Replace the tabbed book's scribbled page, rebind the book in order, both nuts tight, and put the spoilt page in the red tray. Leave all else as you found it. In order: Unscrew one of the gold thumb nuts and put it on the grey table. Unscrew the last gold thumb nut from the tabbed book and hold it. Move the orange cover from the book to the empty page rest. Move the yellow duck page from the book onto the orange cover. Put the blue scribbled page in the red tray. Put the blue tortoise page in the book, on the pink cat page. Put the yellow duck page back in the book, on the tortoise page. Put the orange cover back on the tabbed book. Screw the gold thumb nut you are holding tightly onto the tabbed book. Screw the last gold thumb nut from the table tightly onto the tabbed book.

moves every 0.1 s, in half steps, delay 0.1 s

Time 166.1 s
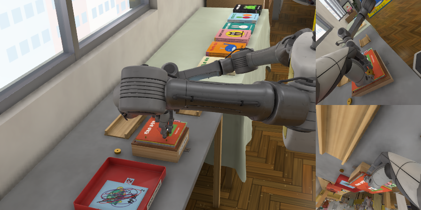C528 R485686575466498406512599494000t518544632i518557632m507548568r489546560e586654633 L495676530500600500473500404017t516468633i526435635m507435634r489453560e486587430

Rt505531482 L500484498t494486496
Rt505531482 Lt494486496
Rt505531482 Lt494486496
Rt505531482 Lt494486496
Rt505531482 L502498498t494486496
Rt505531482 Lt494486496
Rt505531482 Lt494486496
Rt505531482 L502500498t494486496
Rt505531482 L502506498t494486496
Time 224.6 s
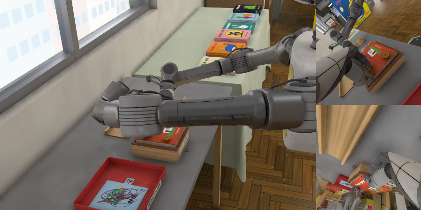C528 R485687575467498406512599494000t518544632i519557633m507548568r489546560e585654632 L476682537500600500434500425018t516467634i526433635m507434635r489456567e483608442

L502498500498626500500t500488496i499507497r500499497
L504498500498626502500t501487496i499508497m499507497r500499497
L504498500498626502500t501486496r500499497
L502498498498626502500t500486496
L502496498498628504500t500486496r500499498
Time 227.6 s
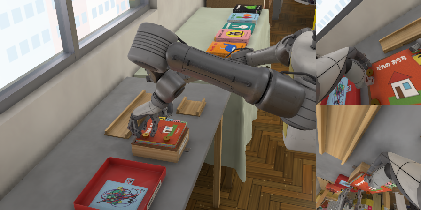C528 R485687575467498406512599494000t518544632i519557633m507548568r489546560e585654632 L476681537501600501600499496033t515474634i525425635m507425635r489456569e492576469

L502498498498372500500r500500501
L502498498498372500500
L504498498498374500500
L504498498500374500500
L502500498500374500500
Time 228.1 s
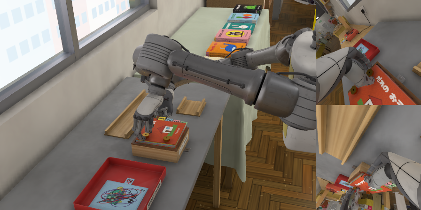C528 R485687575467498406512599494000t518544632i519557633m507548568r489546560e585654632 L476681538500600500537500593033t515474635i525425635m507425635r489457571e495593487

L502500496500374500500
L502500496500374500500
L502498496500372500500e488562482
L502498496500372498500
L500498496502374498500
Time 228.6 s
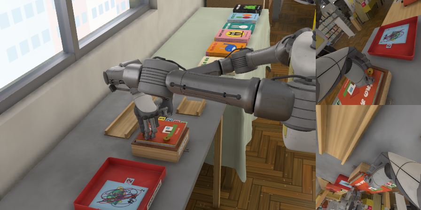C528 R485687575467498406512599494000t518544632i519557633m507548568r489546560e585654632 L477681538499600500433500574033t515474635i525425635m507425635r489457571e492608484

L500500496502374500500
L502498496502374500500e463514396
L502498496502372498500
L502498496502372498500
L502498496502372500500
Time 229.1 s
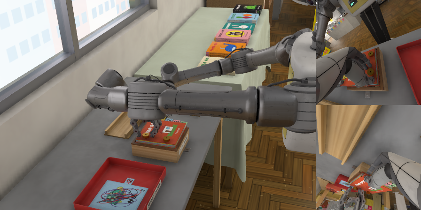C528 R485687575467498406512599494000t518544632i519557633m507548568r489546560e585654633 L477682538499600499401499484033t515474635i525425635m507425635r489457571e485611463

L502498496502374500500t500498499
L502496498504386500500t501494500i500503501m500504501
L502498498506404500500i500507501m500507501
L504498498506440500500i500505500m500505500
L504498498504474500500t500501500i500506500m500505500
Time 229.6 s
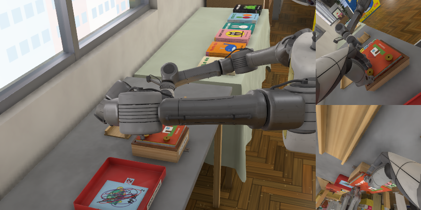C528 R485687575467498406512599494000t518544632i519557633m507548568r489546560e585654633 L476682537500600499463499407025t515469634i526428636m507428636r489457571e483603437

Lt500497499i500503499m500501499
Lt501491498i500504499m500503499r500500498
L502498498500502500500t501485496i499506498m500505498r500500497
L502498498500526500500t502482494i499507497m499507497r500500497
L502498500500560500500t501483495r500500497
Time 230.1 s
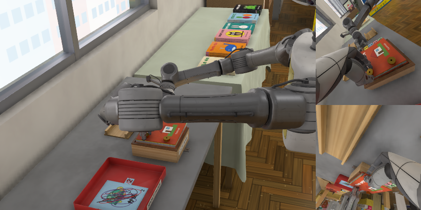C528 R485687575467498406512599494000t518544632i519557633m507548568r489546560e585654633 L476682537500600500473500404018t515468634i526434635m507433635r489457570e483601435

L502498500500592500500t501483495i499509497r500500497
L502498500500614500500t501484495r500500497
L504498500500624500500t501484496r500500497
L504496500500628500500t501485495r500499497
L504496500498628500500t501484495r500499497
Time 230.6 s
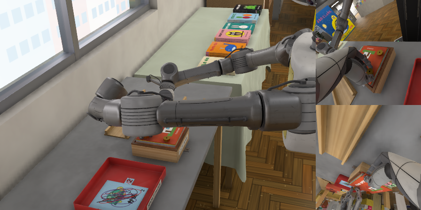C528 R485687575467498406512599494000t518544632i519557633m507548568r489546560e585654633 L476682537500600501413500452016t516466634i526433635m506434634r489457565e483612451

L504496500498628500500t501484495
L504496500498628502500t501485495r500499498e541484630
L504496498498628502500t500485495
L502496498498628502500t500485495i498510497r500499499
L502496498498626502500t500485495r500498499
